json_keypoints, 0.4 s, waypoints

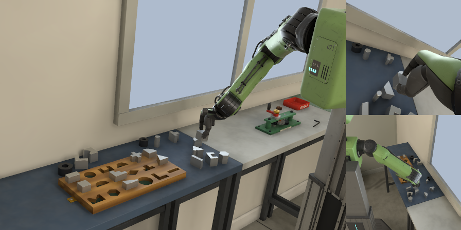R 160 -501 108, 3 -17 -98, -13 -98 17, 12, tips 15 29 124, 15 65 125, 6 45 63, -10 43 56. Camera 940 860 786, -40 -84 -37, -92 38 12
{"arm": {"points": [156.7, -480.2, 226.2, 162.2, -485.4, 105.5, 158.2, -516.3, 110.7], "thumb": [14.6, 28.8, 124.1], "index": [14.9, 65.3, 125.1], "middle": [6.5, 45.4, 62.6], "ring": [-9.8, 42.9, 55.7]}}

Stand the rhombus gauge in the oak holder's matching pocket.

{"arm": {"points": [301.4, -455.2, 237.9, 303.6, -455.0, 117.5, 310.7, -473.6, 119.2], "thumb": [17.1, 46.6, 118.2], "index": [18.1, 46.9, 119.4], "middle": [6.5, 45.5, 62.5], "ring": [-9.8, 43.0, 55.6]}}
